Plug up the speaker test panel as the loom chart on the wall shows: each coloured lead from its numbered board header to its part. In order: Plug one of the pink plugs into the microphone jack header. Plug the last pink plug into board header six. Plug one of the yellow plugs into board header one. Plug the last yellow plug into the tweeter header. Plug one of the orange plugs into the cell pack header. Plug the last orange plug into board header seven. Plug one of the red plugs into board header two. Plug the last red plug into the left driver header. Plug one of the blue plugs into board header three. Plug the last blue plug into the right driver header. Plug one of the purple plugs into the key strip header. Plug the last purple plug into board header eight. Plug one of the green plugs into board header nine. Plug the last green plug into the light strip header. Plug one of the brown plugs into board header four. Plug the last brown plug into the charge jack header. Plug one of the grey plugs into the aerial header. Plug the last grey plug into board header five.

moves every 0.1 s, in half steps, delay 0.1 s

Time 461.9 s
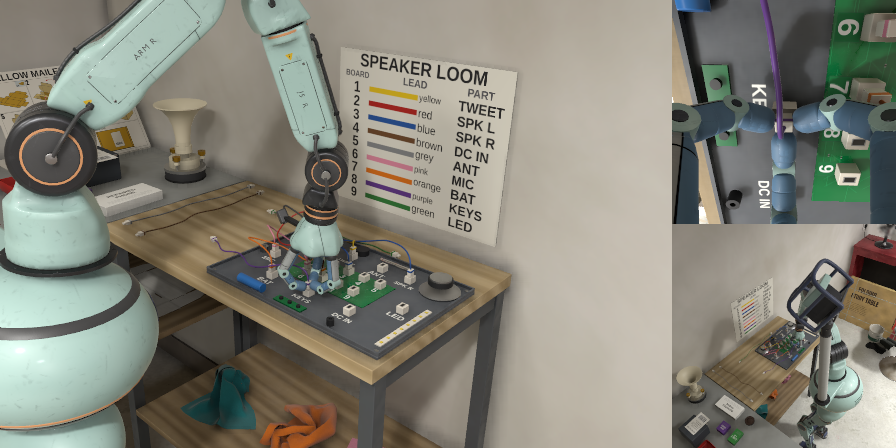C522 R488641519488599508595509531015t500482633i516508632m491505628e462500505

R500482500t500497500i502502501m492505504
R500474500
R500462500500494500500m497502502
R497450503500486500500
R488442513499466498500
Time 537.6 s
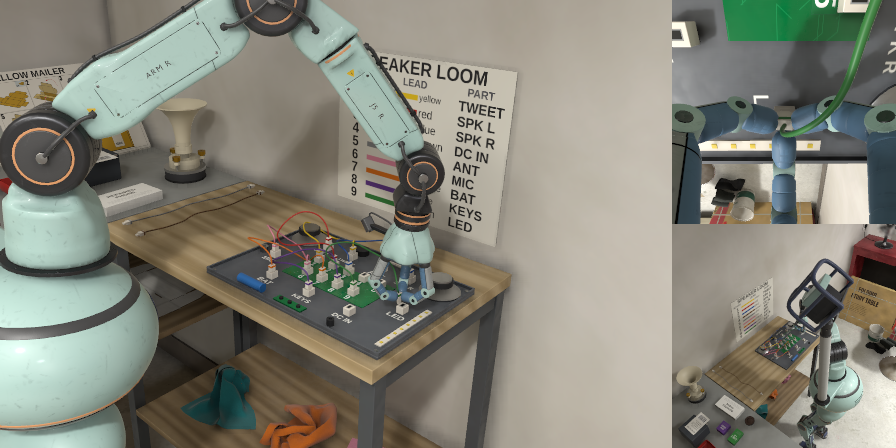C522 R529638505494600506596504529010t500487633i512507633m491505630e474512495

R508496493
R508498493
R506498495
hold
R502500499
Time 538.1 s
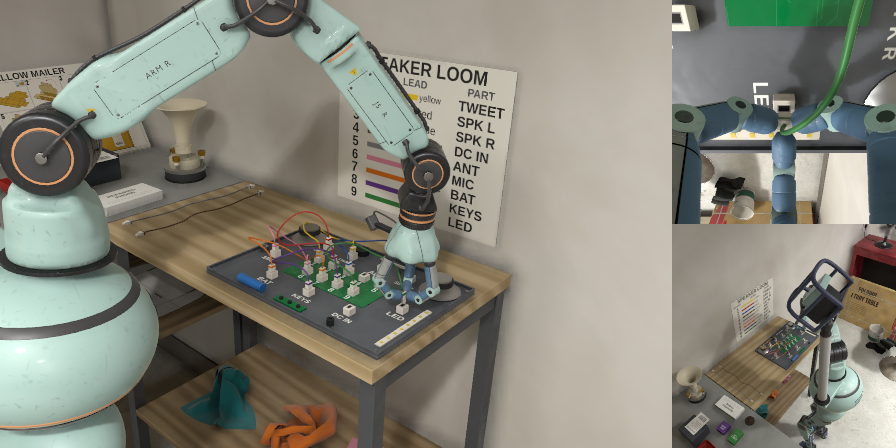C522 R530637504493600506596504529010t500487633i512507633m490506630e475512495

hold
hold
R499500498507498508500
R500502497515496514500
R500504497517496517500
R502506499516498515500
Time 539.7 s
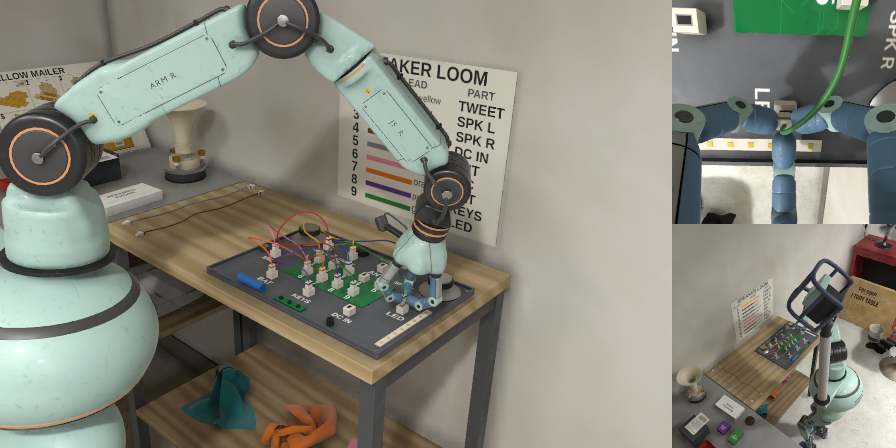C522 R530638504480596519593513533010t500487633i512507633m490506630e479519490

hold
R500502500
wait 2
R500502500t500504498i496496497m501500500
Rt500505497i494494496m502499499
Ri494494495m503498498
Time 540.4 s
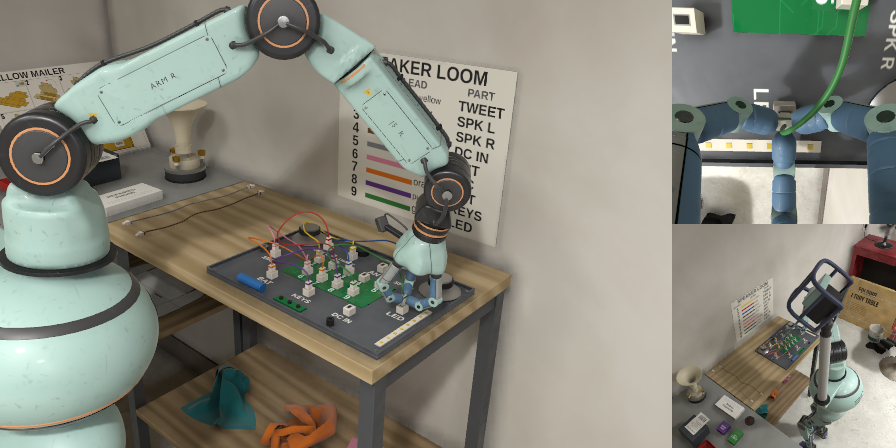C522 R530639504480596519593513533009t500487633i512508632m491505630e480519490

R500502500t500506497i493493495m503498498
Rt500505497i494494495m501499499
Rt500506497i493493495
R500504500t500507496i492492494m502499499
Rt500508495i491491493m503498498
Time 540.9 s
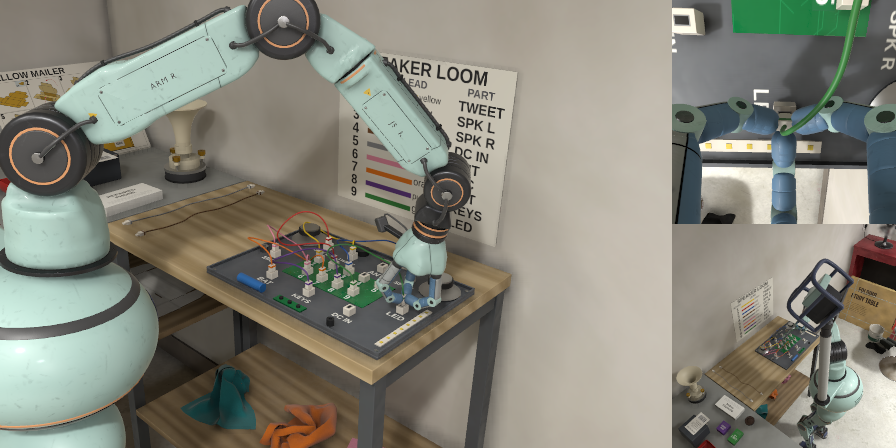C522 R530639504480596519593513533007t500487633i512508632m493504629e480519490

Ri490491492m504498497
Rt500509493i488490490m505497496
Rt500510493i487489489m506497495
hold
hold
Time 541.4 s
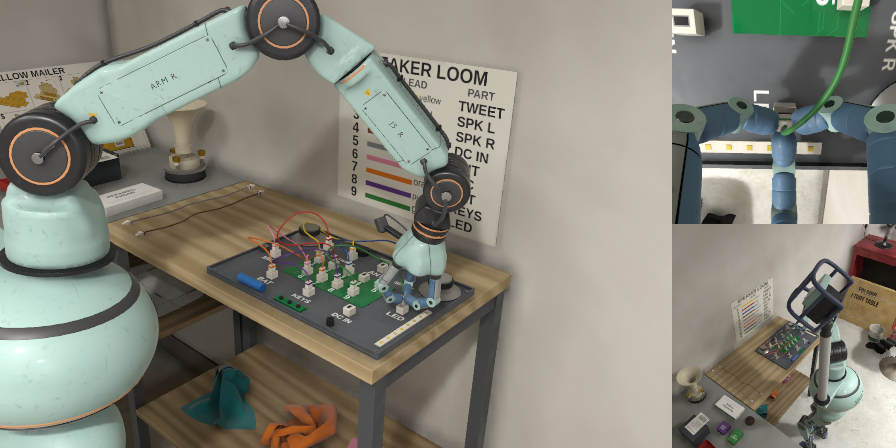C522 R530639504480596519593513533007t500487632i512508632m494503628e480519490

hold
R502504499
R502506499
hold
R503508497
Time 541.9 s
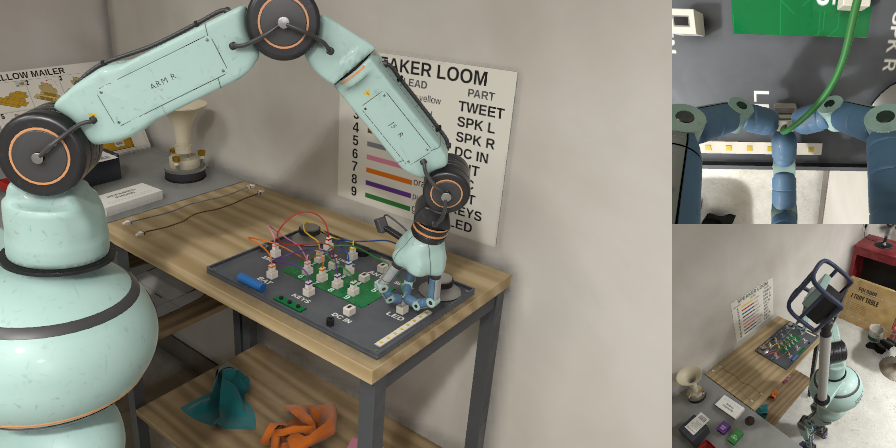C522 R530639504480596519593513533006t500487632i512507632m494503628e480519490

hold
hold
R502506499
hold
hold
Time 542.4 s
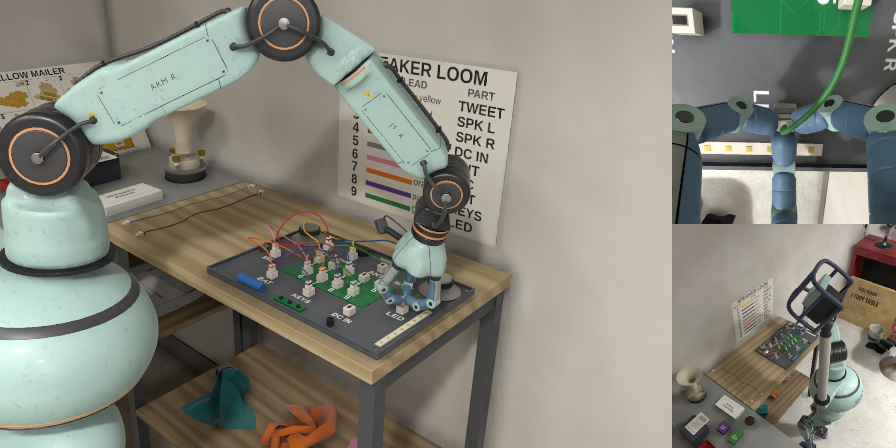C522 R530640504480596519593513533006t500487632i513507632m495503628e480520490

R503508497
hold
R502510499
R502512499
hold
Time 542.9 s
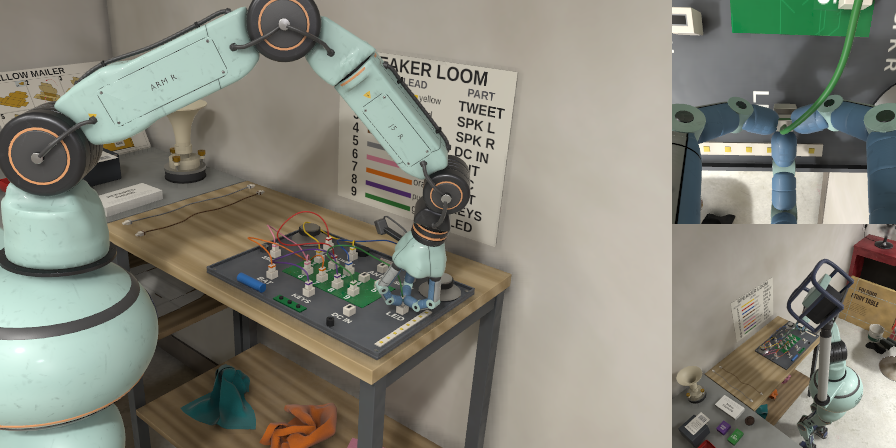C522 R530640504480596519593513533006t500487632i513507632m495503627e480520490

R503512497m504498498
hold
hold
hold
R500500500
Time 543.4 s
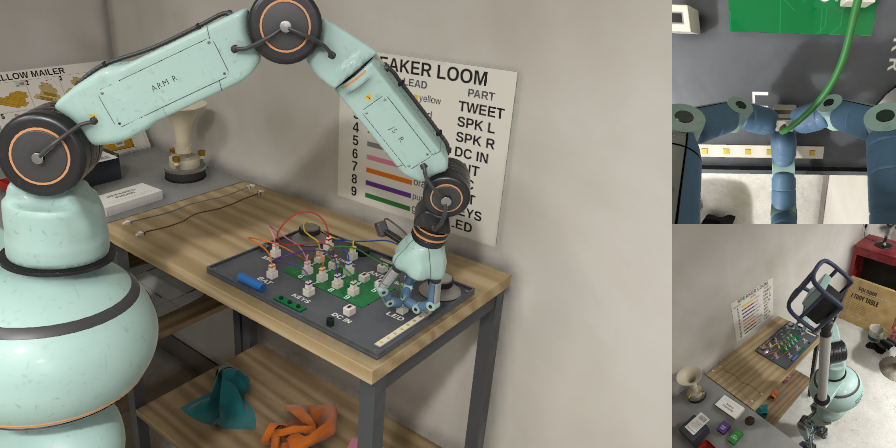C522 R530641504480596519593513533006t500487633i513506632m495503627e480521490

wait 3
R502502499t500509493i489491490
Rt500504497i495496496m502499499
Rt500499500i501500500m499500500
Rt500497500i502501500m497502500
Rt500495500i504502500m495503500
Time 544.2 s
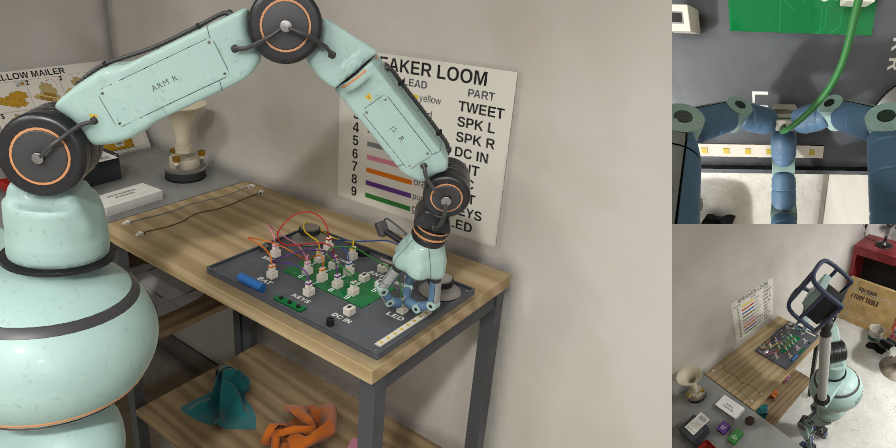C522 R530641504480596519593513533009t500485633i514507632m494503627e480520490

Rt500493500i506504500m491505503
Rm491505504
Rt500498500i502502500m493504504
Rm496503503
hold
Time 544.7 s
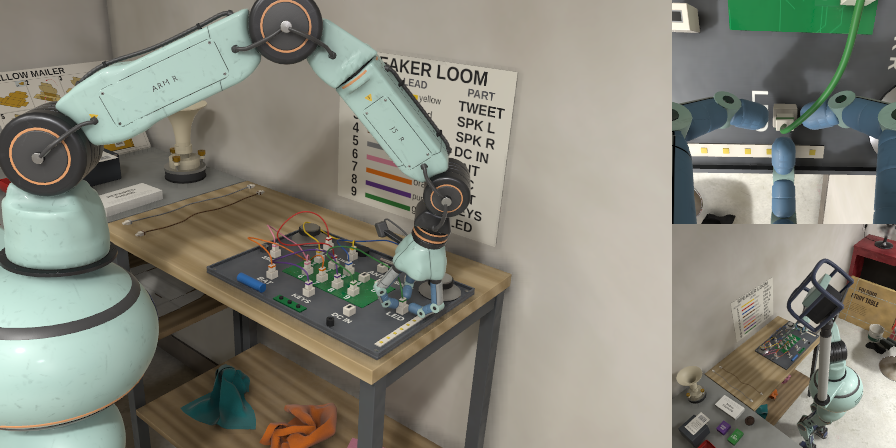C522 R530641504480596519593513533025t500479633i519511632m484509632e480521490

Rm498501501
R500498500
R500496500
R500488500
R500478500
R500464500
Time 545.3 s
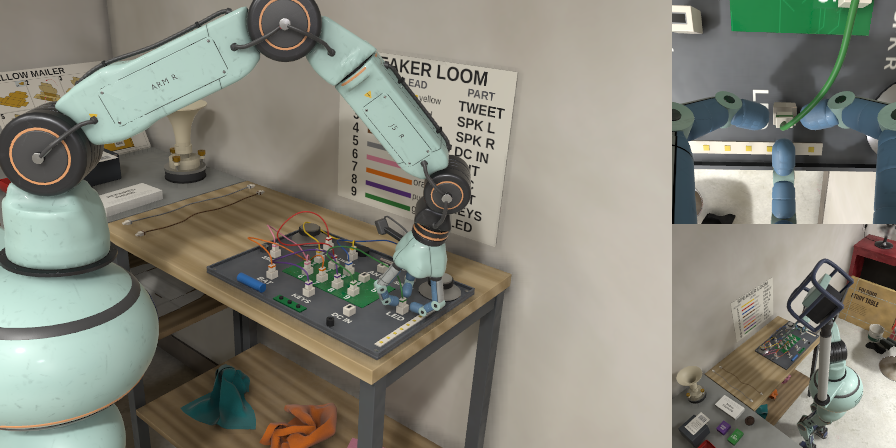C522 R530638504480596519593513533026t500480633i519511632m482510632e479519490

R500450500499502498500
R484432509497510500500
R463416521497516500500
R435428541497524497500
R411452556495530497500
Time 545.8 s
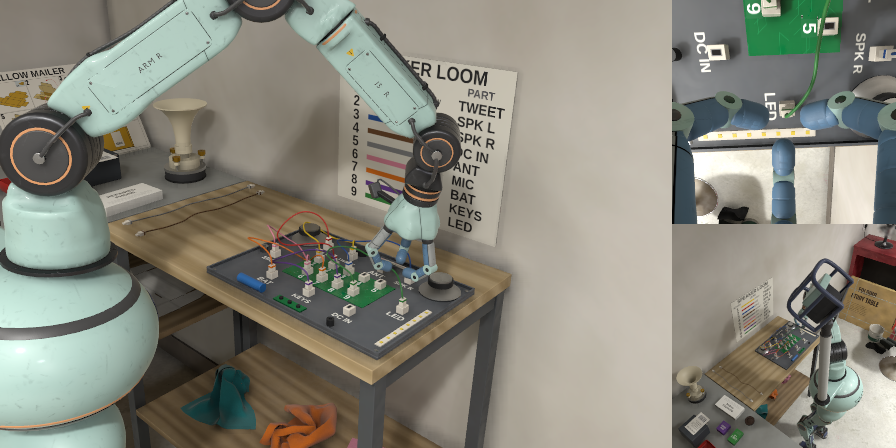C522 R522621509485597519597511522026t500480633i519511632m482510632e468502492

R398474565495534497500
R395490568495534497500
R392496570493534498500
R393496569493534498500
R395496568493534498500
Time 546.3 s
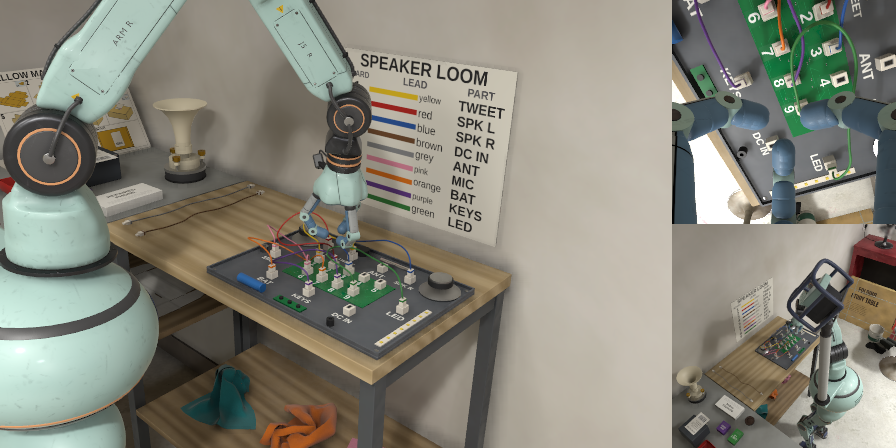C522 R494617527494599516599507489026t500480633i519511632m482510632e447486502

R393498569494534500500
R392498570494536500500
R395498568493534501500
R395496568494534502500
R392496570494536502500
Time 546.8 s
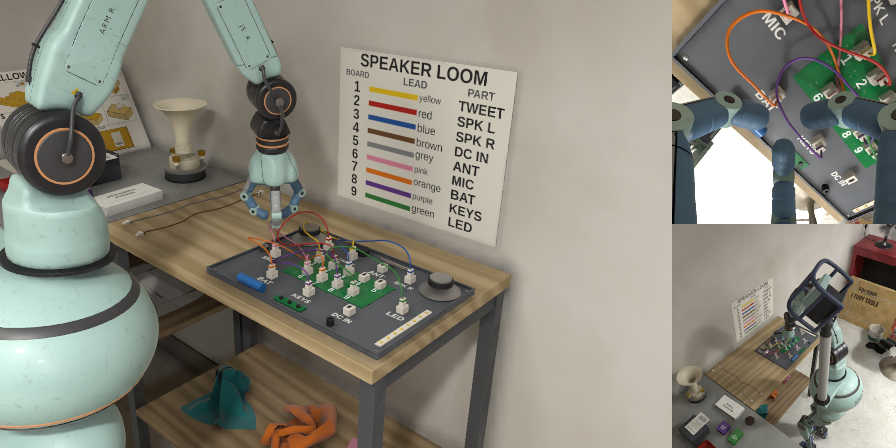C522 R464616545500600510590504457026t500480633i519511632m482510632e430480510

R392498570494536502500
R393498569494536502500
R393498569493536504500
R392498570493536504500
R395500568494534505500
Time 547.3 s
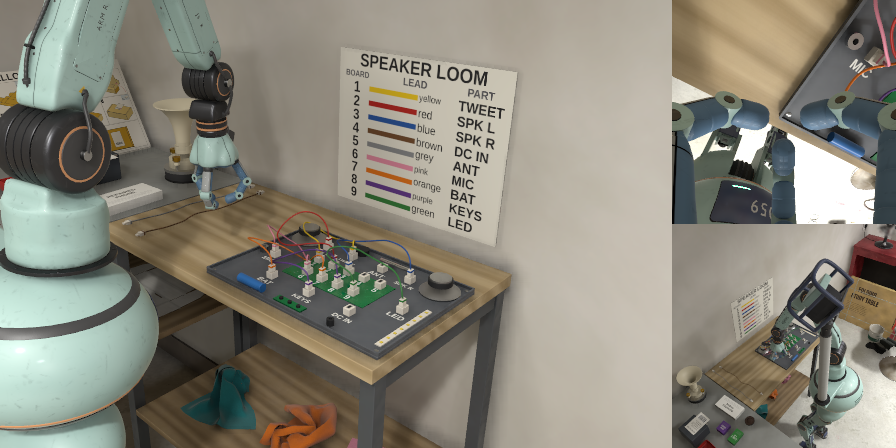C522 R435616563501600502571501429026t500480633i519511632m482510632e418480519

R393500569494534505500
R397508568494534505500
R397520568494536505500
R402544564495536507500
R412564558495534507500
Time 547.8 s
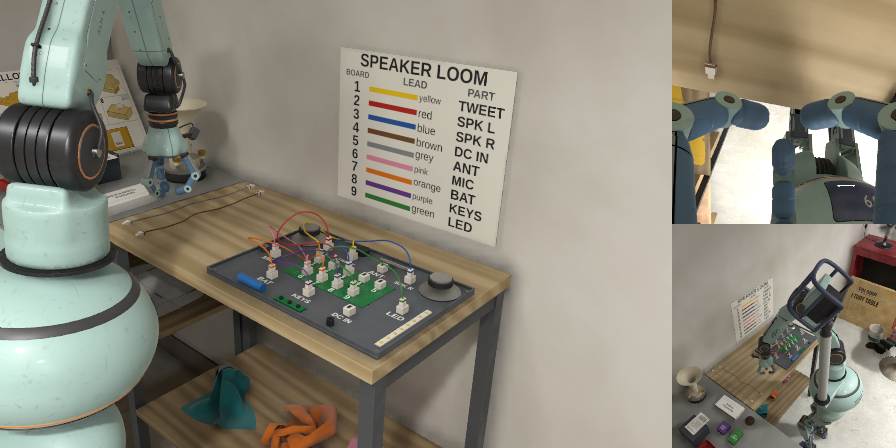C522 R406620581498600496544497410026t500480633i519511632m482510632e407487534

R430578548495528507500
R446586536497520505500
R464574526500514503500
R478550517
R489528509
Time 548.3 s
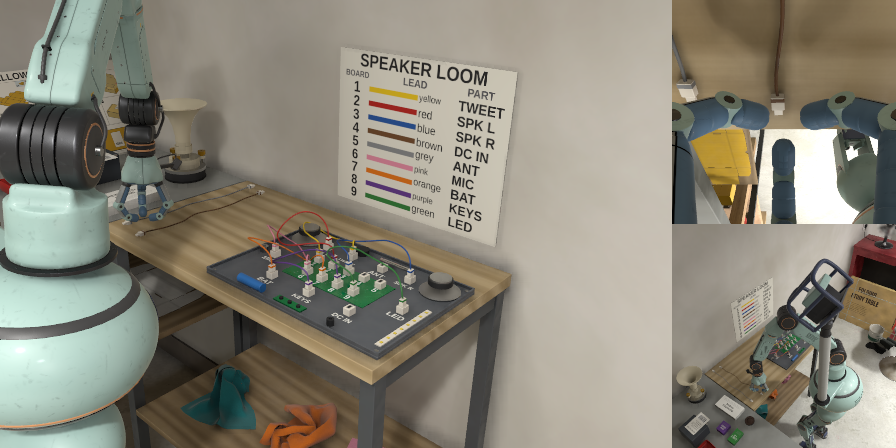C522 R392639590495600494529496404026t500480633i519511632m482510632e401501551

hold
hold
R502500499
hold
R500508497500498500500
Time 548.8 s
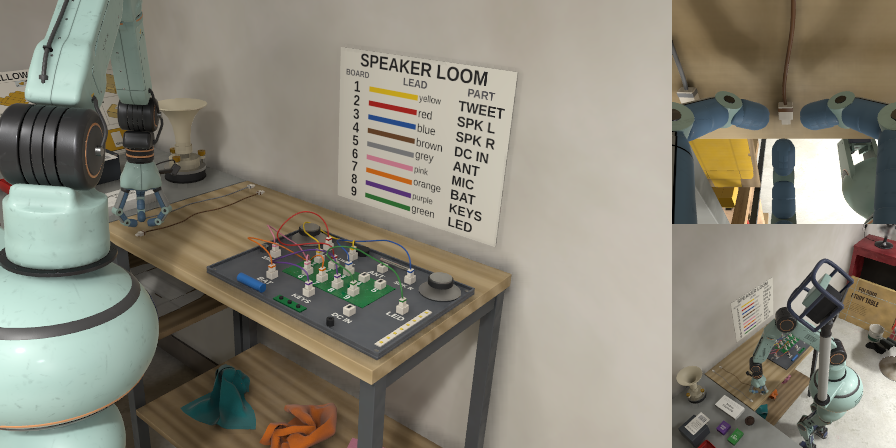C522 R392640590494600494529496404026t500480633i519511632m482510632e401502552

R500518494500494500500
R502522496500494500500
R500522497
R500516500
R500508500
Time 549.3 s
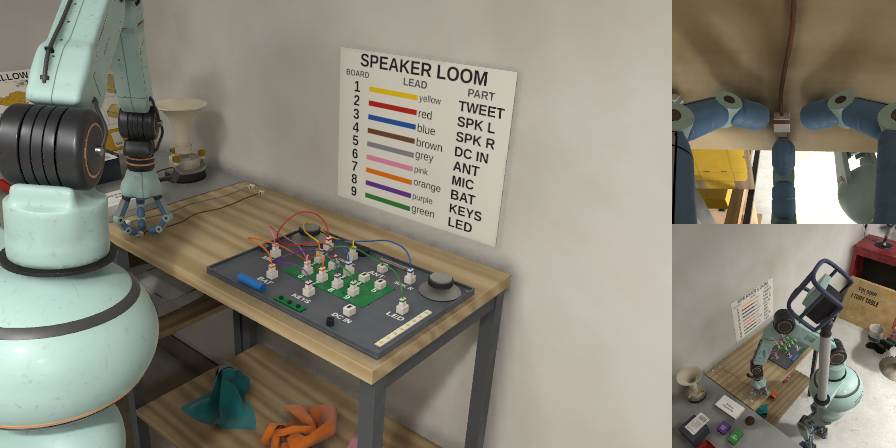C522 R392645589495600494532496405026t500480633i519511632m482510632e401506554

R500504500
R500504500
hold
R500502500
hold
R500504500m500501501
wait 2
Rt500504500i497498500m502499502
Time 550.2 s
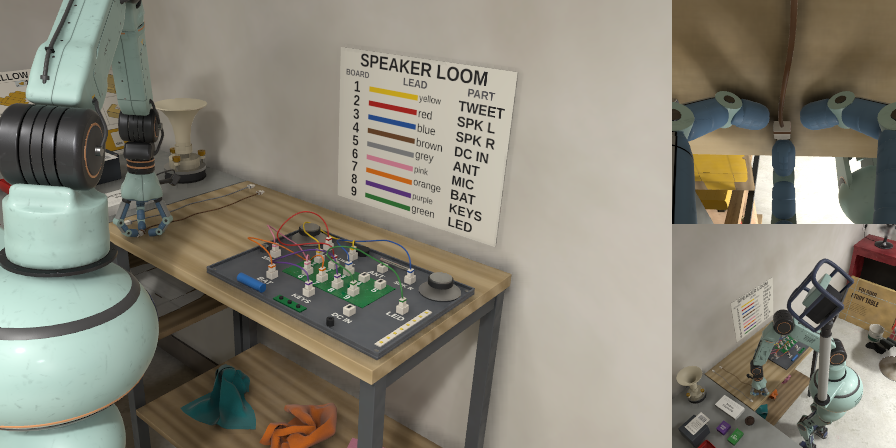C522 R392646589495600494532496405025t500480633i519511632m482510632e401506555

Rt500505500i496498500m503498501
Rt500505500i496498500
Rt500504500i496498500m504498501
Rt500501500i496498500m504498501
Rt500499500i496497500
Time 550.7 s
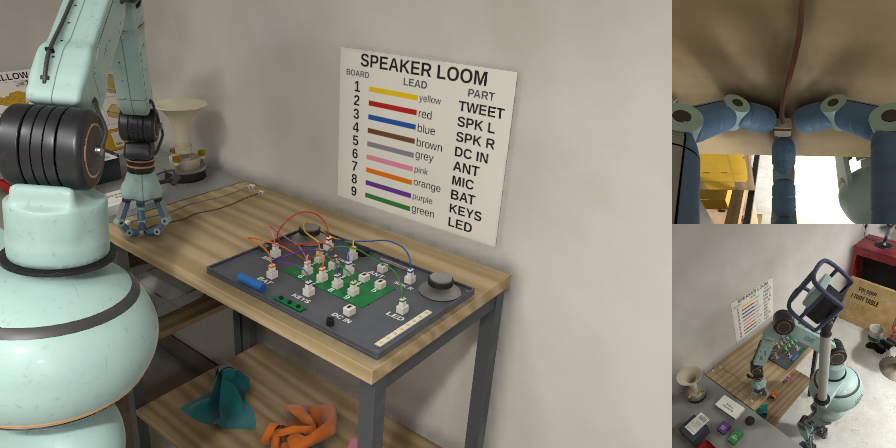C522 R392646589495600494532496405016t500485633i513508632m485509632e401506555

Ri496497500
Ri500499500m504498500
Rm504498501
Ri501501499
R501504502m504498501
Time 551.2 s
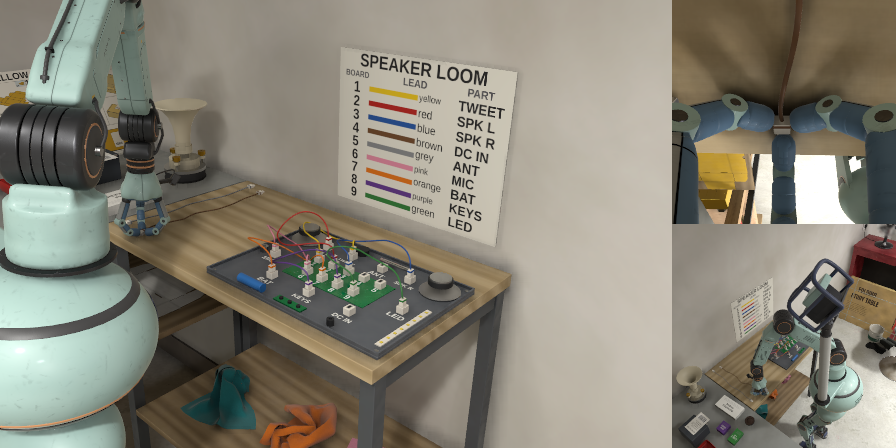C522 R392646589494600494532496405014t500483633i513507633m488507632e401506555

Ri499500500m501499501
Rt500504497i494497497m502499498
Rt500508495i489494493m507496495
Rt500511493i486492489m511494491
Ri488492490m509495493
